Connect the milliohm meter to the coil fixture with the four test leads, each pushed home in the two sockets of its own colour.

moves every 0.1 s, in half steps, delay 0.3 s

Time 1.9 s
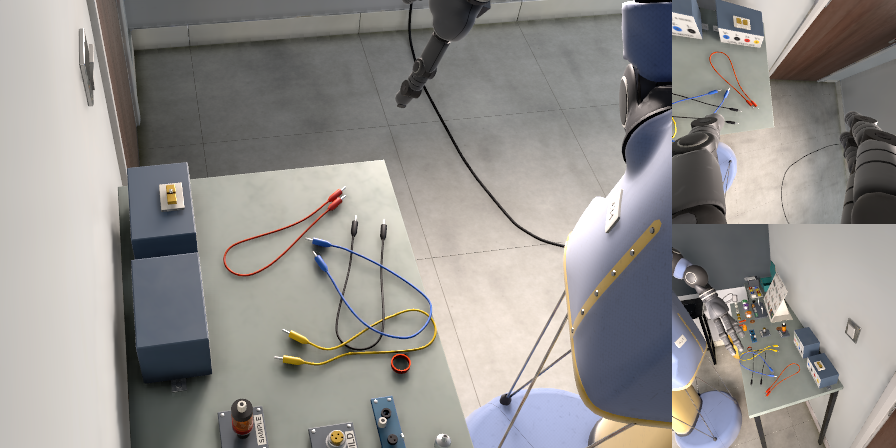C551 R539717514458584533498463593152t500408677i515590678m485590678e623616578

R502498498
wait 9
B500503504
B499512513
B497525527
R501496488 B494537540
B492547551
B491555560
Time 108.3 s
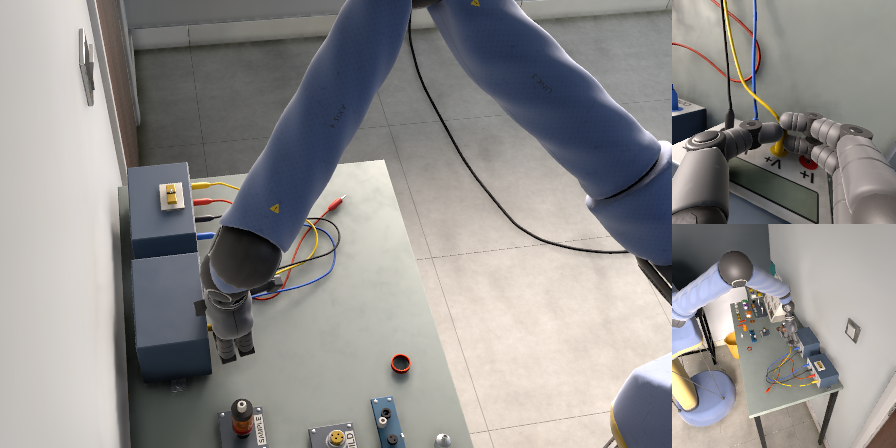C551 R472804437492596528533529410000t500487659i515504659m485510660e534659482

R508494498
hold
hold
hold
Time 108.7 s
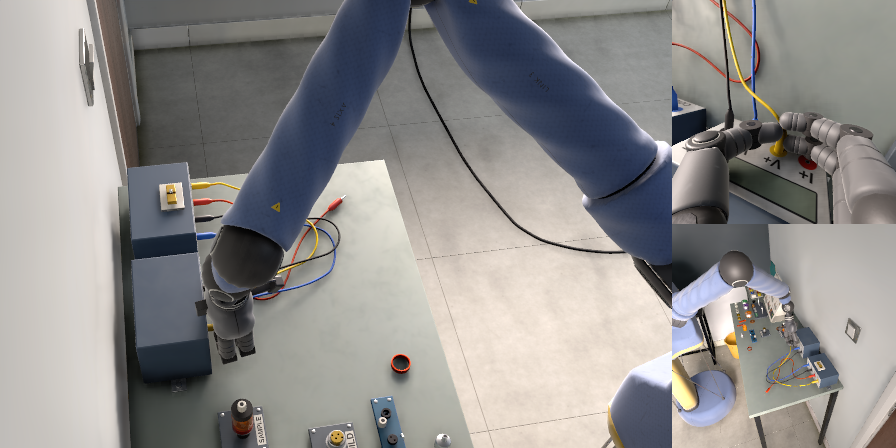C551 R473804436492596528533529410000t500487659i515504659m485510660e535659483

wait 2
R504496498t500515490i500491494m500486492
R502496498t500503496i500504498m500498496
Rt500490500i500518501m500512499
Rt500485500i500519501m500513499
Rt500484501i500519502m500517501
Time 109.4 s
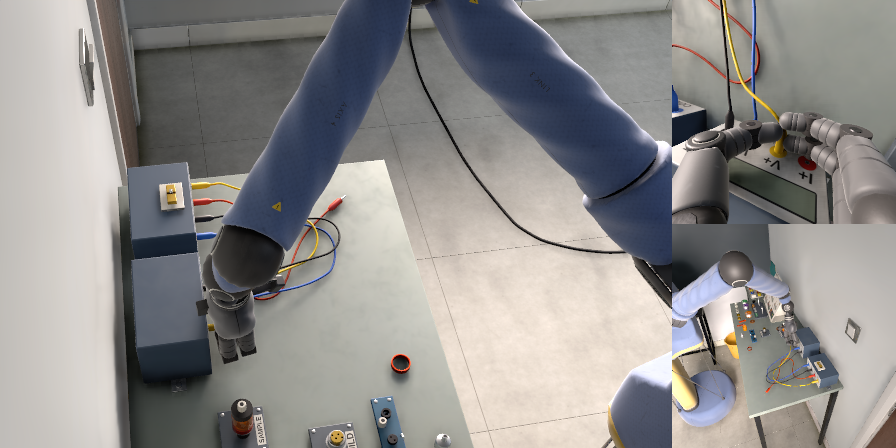C551 R473804436493596528533529410000t500487659i515504659m485510660e535659483

R504496500t500491500i500510501m500510501
R512486499500502500500t500497500
R524474501500504502500m500501500
R542456500494516504500t500501500
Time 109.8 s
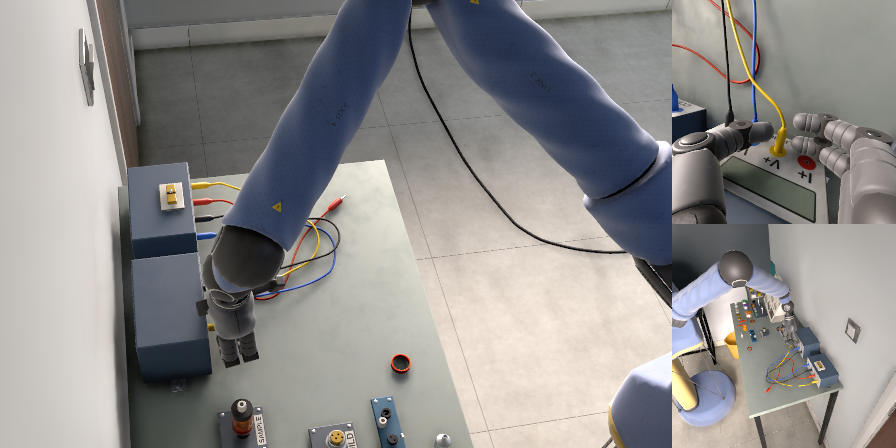C551 R473804436492596528534529410030t500472659i515524660m485524660e535658483

R552440503488528507500
R551436513482536507500
R543438526476538507500
R536452534474538507500
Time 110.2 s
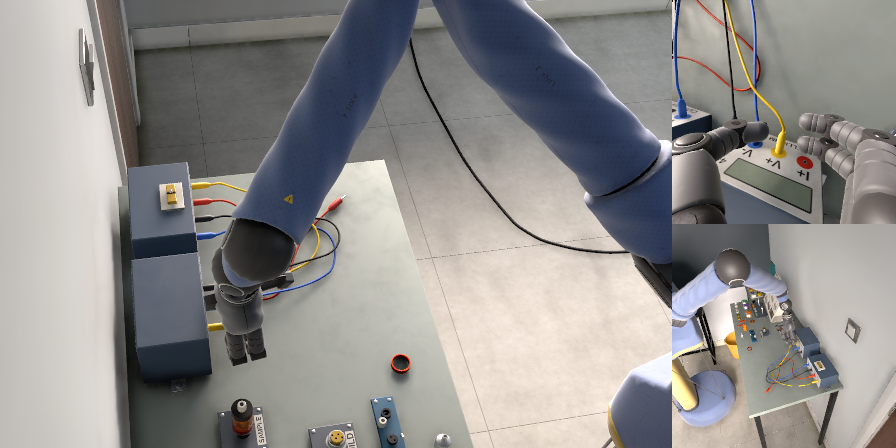C551 R479797437492596526526527407033t500471659i515527660m485527660e542656491

R530468538476538507500
R526478541480538509500
R526484543484538509500e555576597
R528486547488542507500e551578587
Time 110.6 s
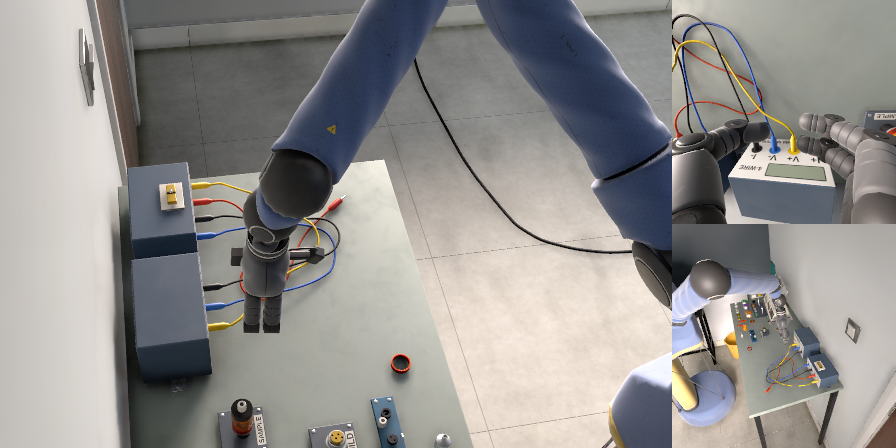C551 R487786442491599511498511401033t500472658i515527660m485527660e558663516

R530490546490546505500
R529492551494550504500
R529494553496552502500
R527494551498550502500e538540540
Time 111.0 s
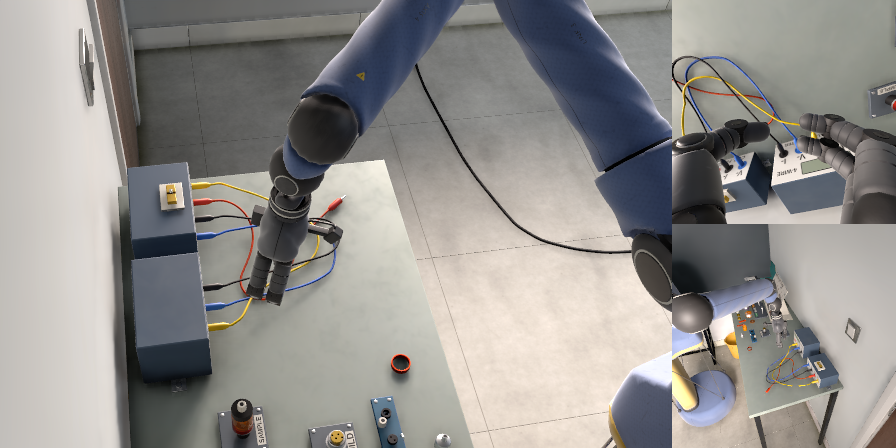C551 R493784452487599502468498405033t500472658i515527660m485527660e570679535

R525494549498548502500e543498522
R525494551498550500500e557452509
R527494557496554500500e570418496
R529496565496560500500e575404488
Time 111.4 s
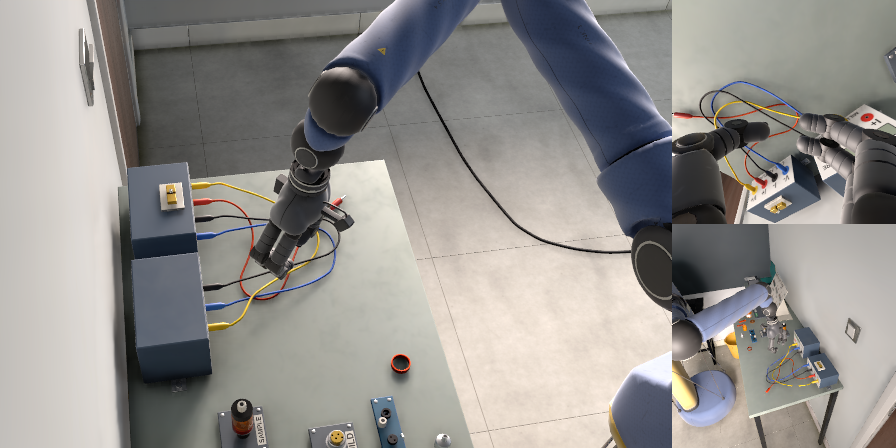C551 R498783463486599503437493423033t500472658i515527660m485527660e579686544

R530498571494562500500e572432496
R528500573494562500500e563478513
R528504575492562498500e555504521
R528510577492562494500
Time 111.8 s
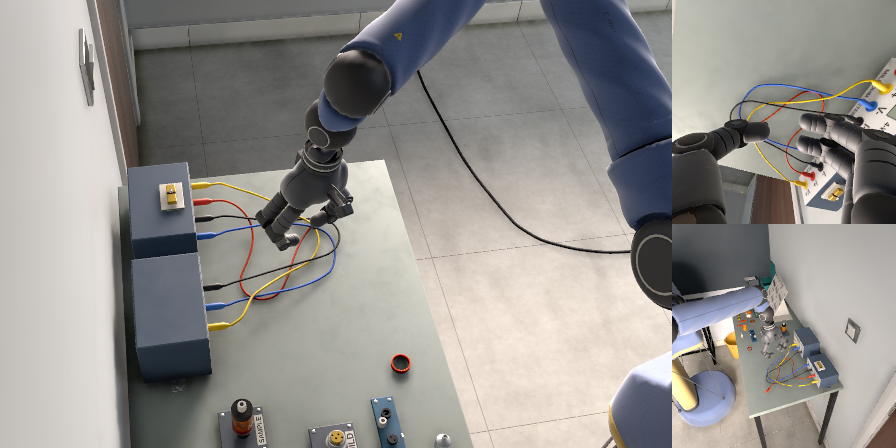C551 R503783476487599505411491455033t500472658i515527660m485527660e594669542

R530514577491560490500
R528528573491558486500
R526548567493554488500
R521566557496550492500
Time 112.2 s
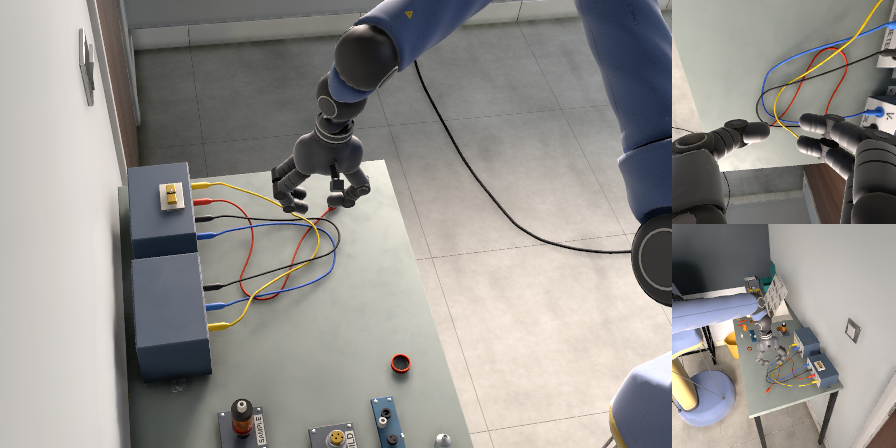C551 R509785492491600504400491500033t500472658i515527660m485527660e605669546

R514572543500542496500
R511564527500532498500
R507546514502518500500
R504528504502508502500
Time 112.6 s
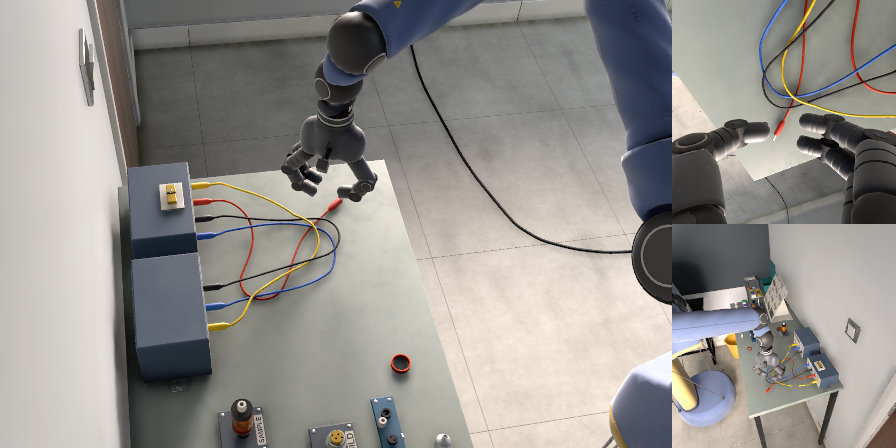C551 R514797506499600499408500538033t500472658i515527660m485527660e607675550

R502514500
R502504500
R502500500500500500500
hold
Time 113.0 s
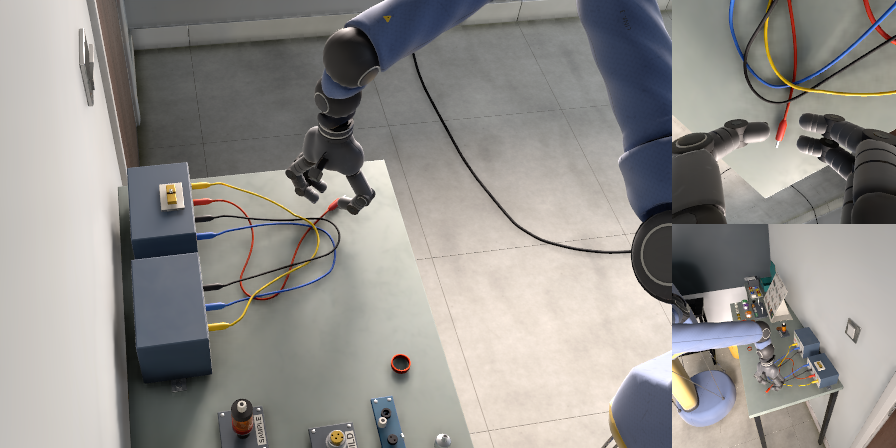C551 R515806509500600500413500549033t500472658i515527660m485527660e606678551

hold
R504496498
hold
hold
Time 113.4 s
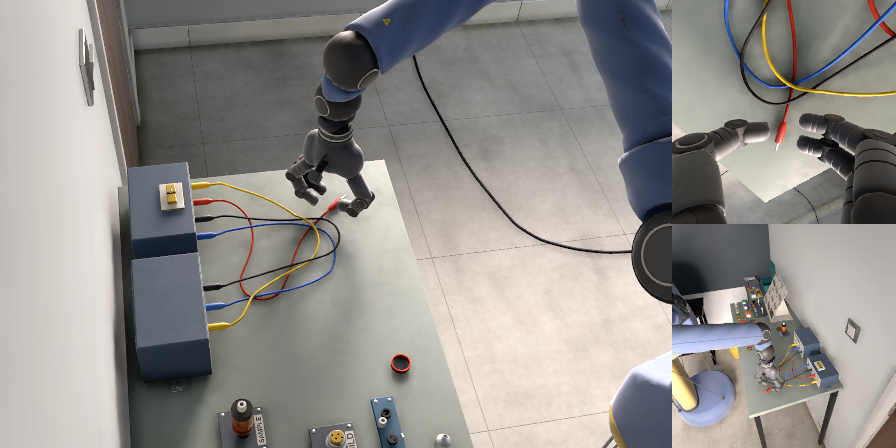C551 R514807509500600500413500549033t500472658i515527660m485527660e606678551

R502504498t500505500i500495500m500495500
R502514498498502500500
R504520498i500495500m500495500
R504520500500502500500t500503500i500495500m500495500
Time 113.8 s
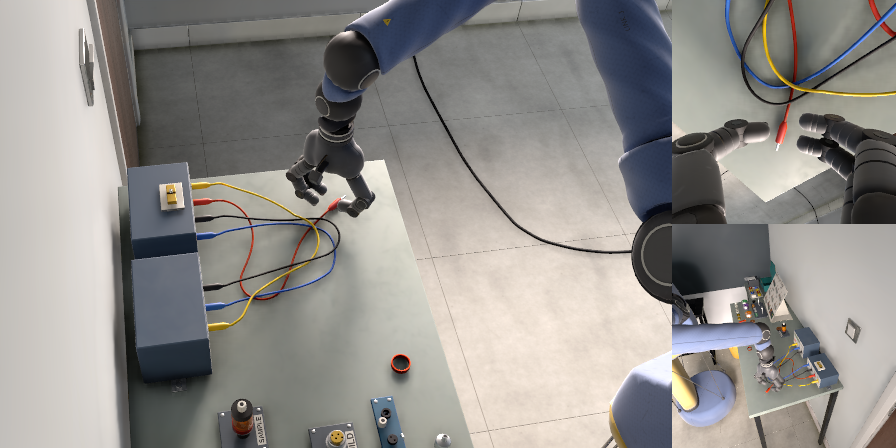C551 R515807509500600500413500549031t500473658i515526660m485526660e606679551

R504514498i500495500m500495500
R502508498t500503500i500495500m500495500
Rt500503500i500495500m500495500
Rt500504500i500495500m500495500
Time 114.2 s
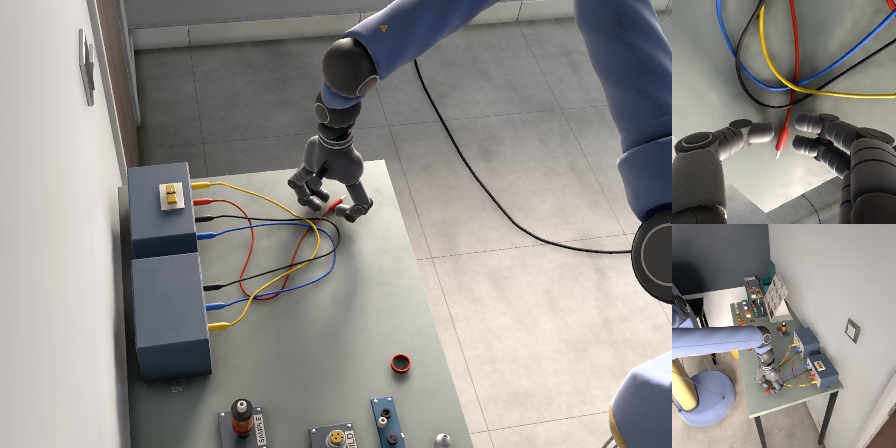C551 R515812509500600499414500551020t500477659i515520660m485520660e605681551

Rt500504500i500495500m500495500
Rt500504500i500495500m500495500
Rt500504500i500495500m500495500
Rt500504500i500495500m500495500
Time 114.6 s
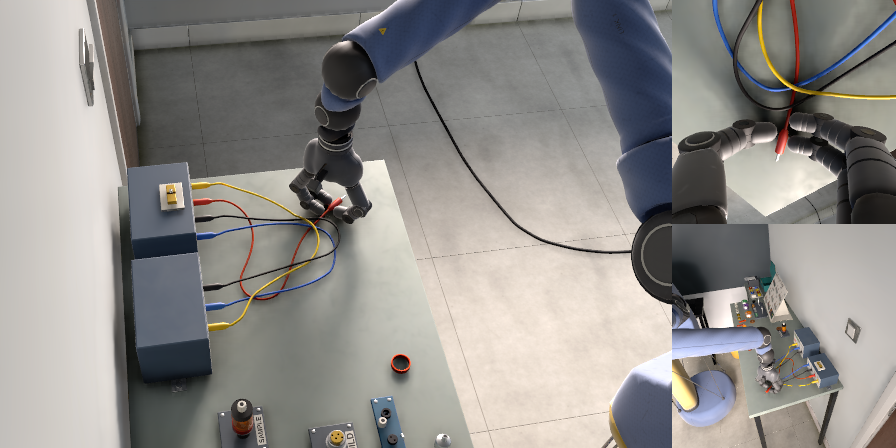C551 R515813509500600499414500551010t500481659i515514660m485514660e604681551

Rt500499500i500495500m500501500
Ri500494500m500501500
Rt500499499i500494499
Rt500503499i500499499m500498499
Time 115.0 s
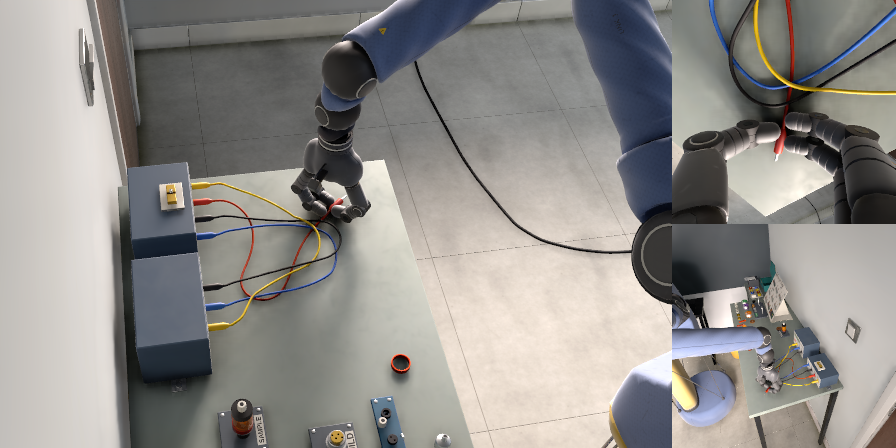C551 R515812509500600499414500551004t500484659i515509661m485511661e604681552

Rt500505498i500499498m500496498
Rt500506498i500498498m500495498
hold
Rt500505498
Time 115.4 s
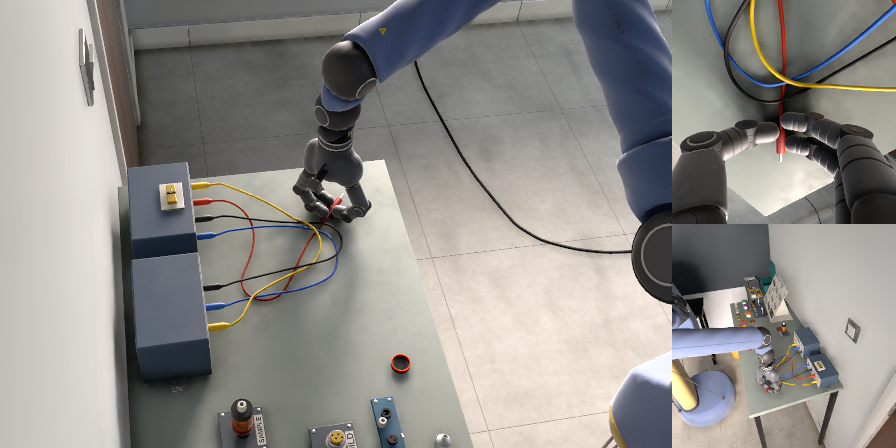C551 R515813509500600499414500551003t500484659i515506660m485511660e604681551

R502494500i500497498
R502482500500498500500m500495498
R506466498500496500500t500505498
R523444489500486500500t500505497i500496498
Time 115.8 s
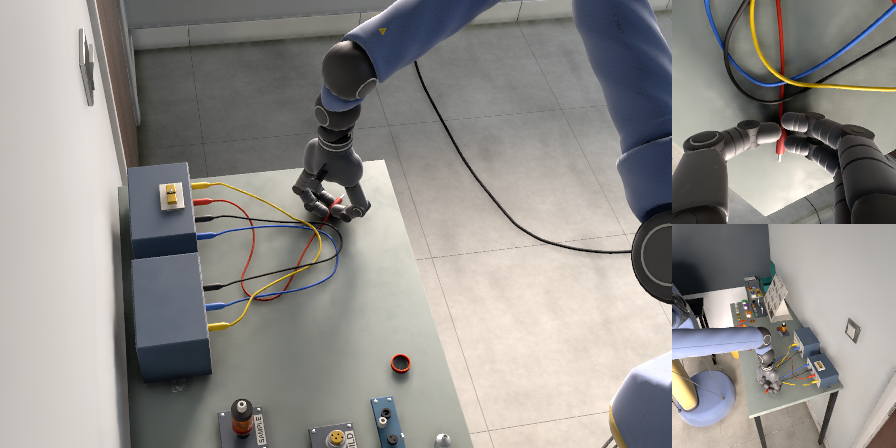C551 R515812509500600499414500551001t500485659i515506660m485511660e604681551

R543432478500474500500m500494497
R562436453500462500500t500505497
R568454426500454500500t500506497i500496498
R557470407500448500500i500495497m500493496
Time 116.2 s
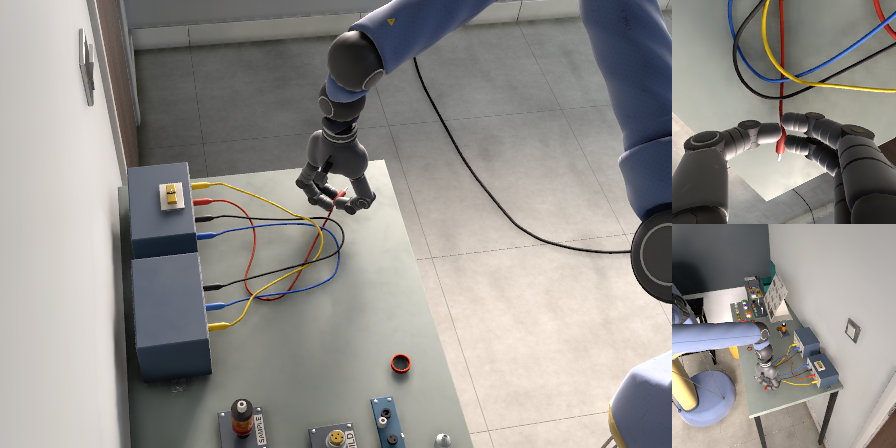C551 R519803506500600500409500541000t500486658i515506660m485511661e610674550

R539478398500446498500t500507496m500492496
R523482395500442498500i500495497e454508492
R511484395500440498500e440514493
R501484400498440500500e431522492
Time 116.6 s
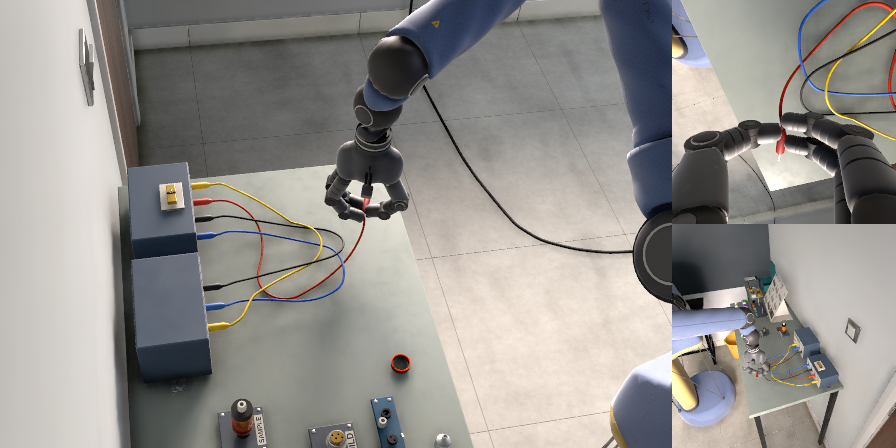C551 R530795489499600501400499506000t500486658i515505660m485511660e612670548

R493486404498440500500e425528492
R488490415498444500500e425526486
R482492425500448500500e425530486
R479492435500452500500e429536488
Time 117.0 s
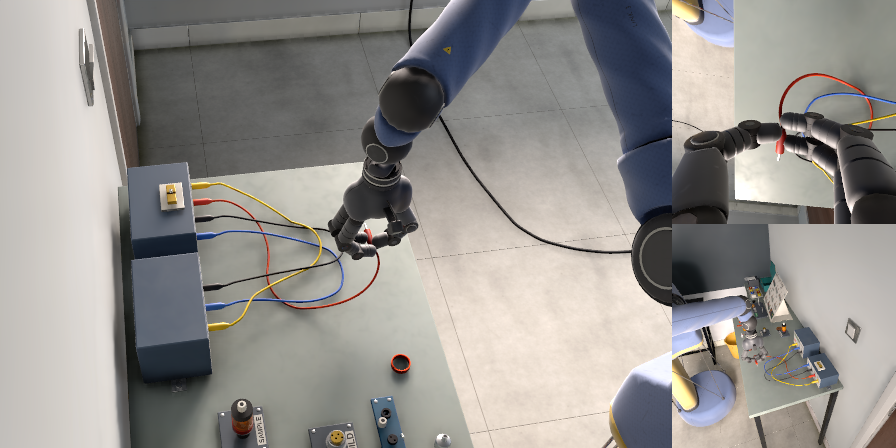C551 R530792468499600501407499463000t500486658i515505659m485511660e598674546

R477494443498458500500
R475494449498460502500e455490472
R473494451500460502500e463444452
R467496450500458500500e461436442
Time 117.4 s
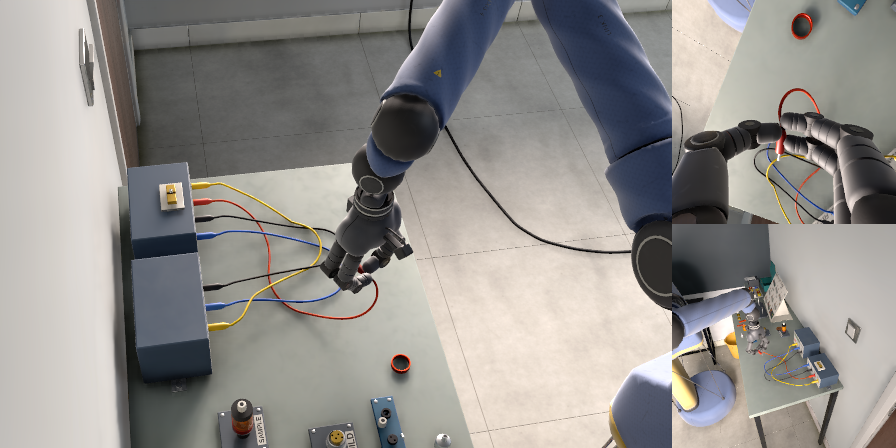C551 R526792454499600501426500433000t500486658i515505659m485511660e582678542

R459498450498456500500e457458446
R450502455498456500500
R446504461502456500500
R442506465506458500500
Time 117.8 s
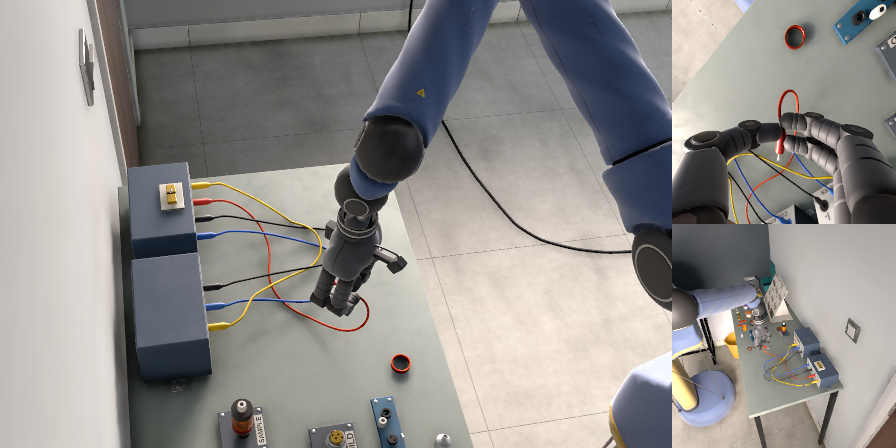C551 R518791443499600501450501413000t500486658i515505659m485511660e572665528

R440506467512460501500
R442508469516464501500
R440510469522466501500
R434516471526466501500
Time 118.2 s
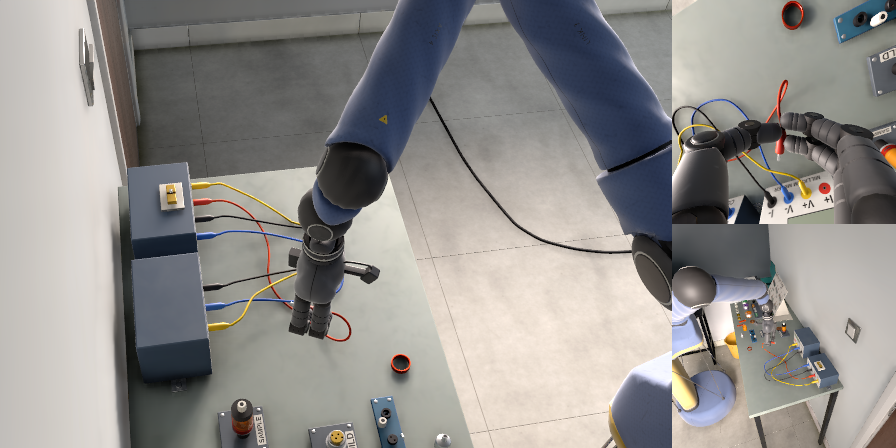C551 R506793435499600506479506402000t500486658i515505659m485511660e559656512

R428520472526466501500e423488372
R429526476520468499500e426528416
R441526483514476499500e434556463
R458522492506486500500e452562500
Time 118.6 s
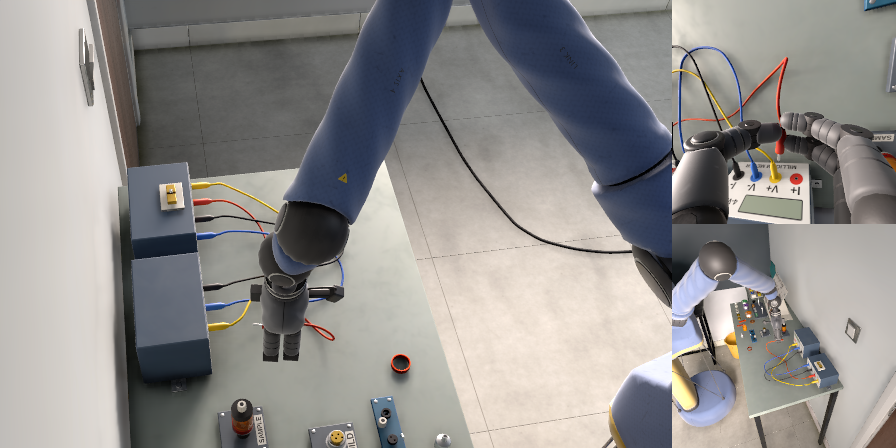C551 R491797429497597523504524403000t500486658i515505659m485511660e543649484

R476514497e471550514
R490506499500498502500e484528509
R498500496e492514502
hold
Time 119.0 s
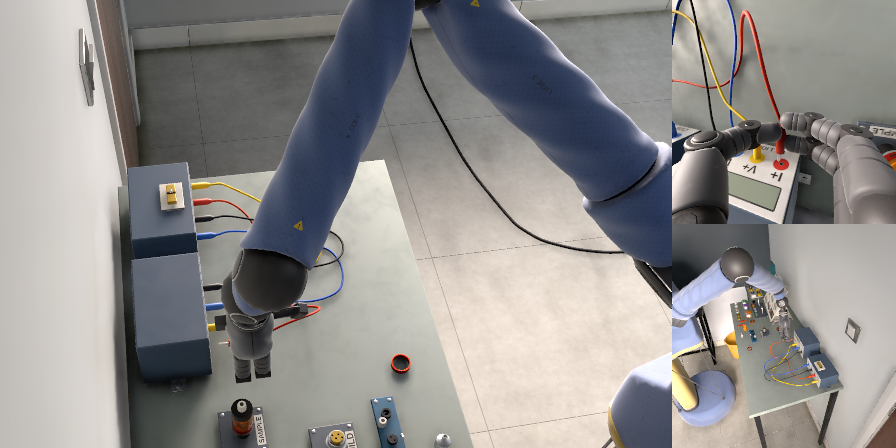C551 R481802427495596529516529406000t500486658i515505659m485511660e533659480

hold
hold
hold
hold
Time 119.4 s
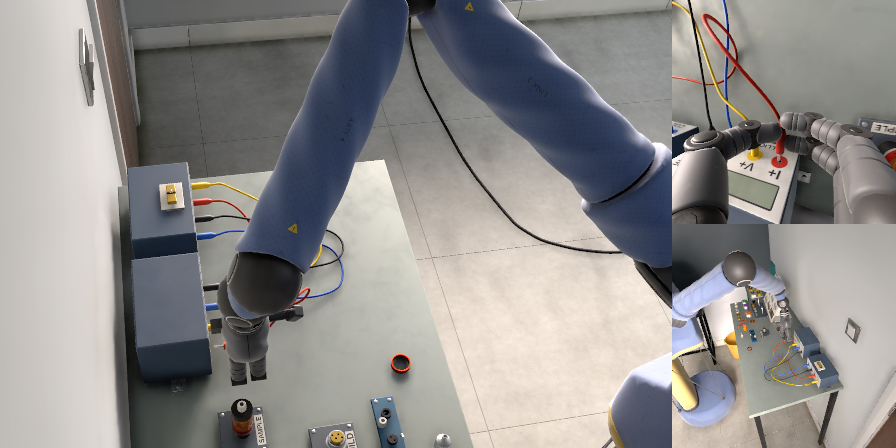C551 R480803427494596529517529406000t500486658i515505659m485511660e532660480

hold
hold
R500502502500492498500
R498504504500484498500
R498504504500486498500
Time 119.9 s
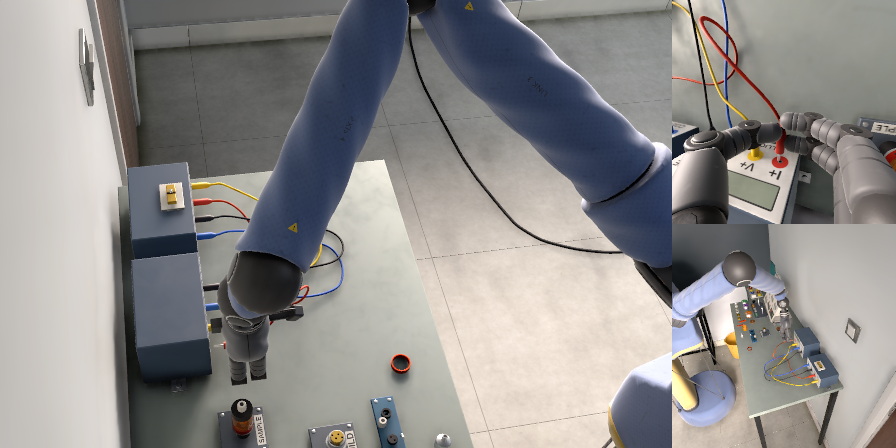C551 R480803427494596529517529406000t500486658i515504659m485511660e532660480

R498500502500490500500
R496498498
R492498496
R490498497
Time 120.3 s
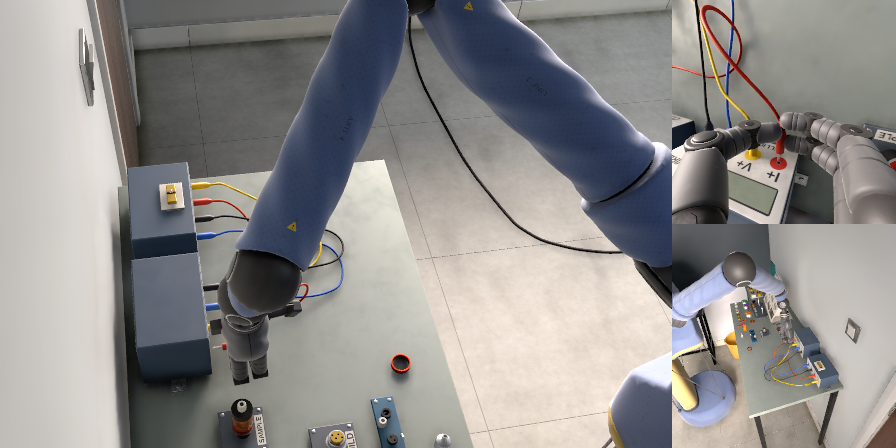C551 R479804428493596528526529408000t500486658i515504659m485511660e532660480

R492498498
R496496498
hold
hold
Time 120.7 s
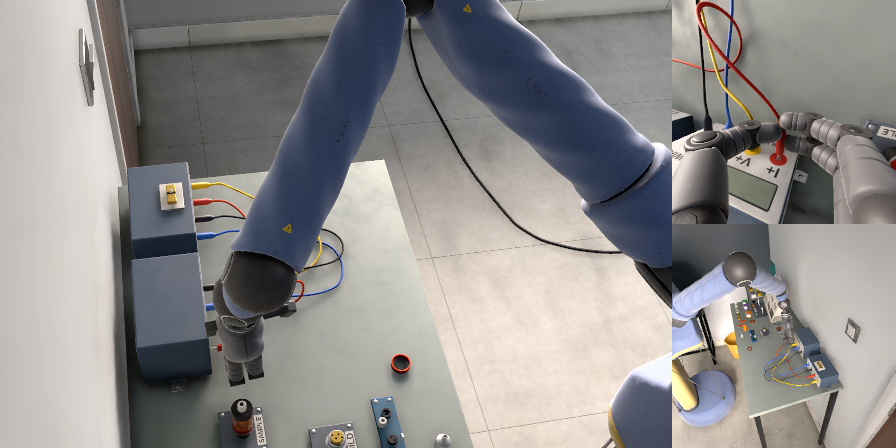C551 R477804427493596528526529408000t500486658i515504659m485511660e532661479

hold
R500496500500496498500t500511493i500492495m500489494
R500496500500492498500t500517490i500488493m500485492
R500496500500490498500t500517489m500484491
R500496500502490498500t500517489
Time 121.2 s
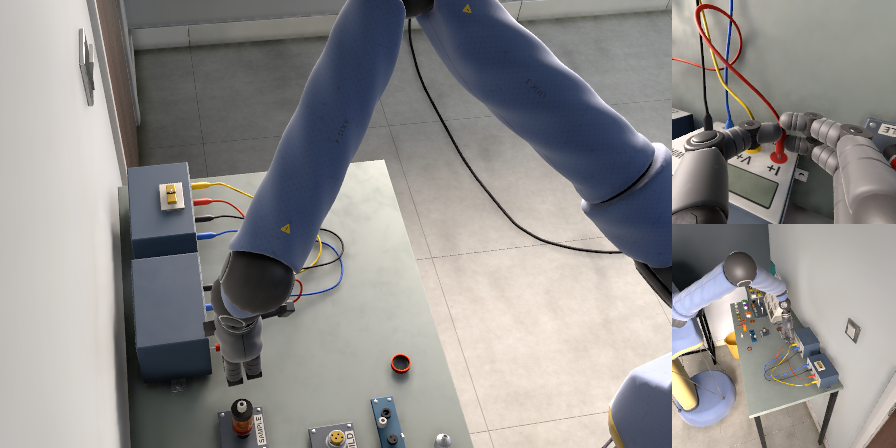C551 R477804427493596528527529408000t500486658i515504659m485511660e532661479

R498496498t500517489i500488493m500484491
R496496496
R494496496
R492496496m500484491
